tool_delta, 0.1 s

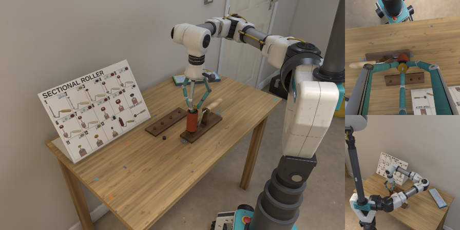R 92 614 887, 0 100 0, -98 0 -20, 25, tips 0 -18 199, 16 9 199, -17 10 199. Base. Camera 1555, 0 59 80, 100 -1 0

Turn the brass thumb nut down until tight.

R500500499500500564485t500509497i488494496m511493496 B500500500
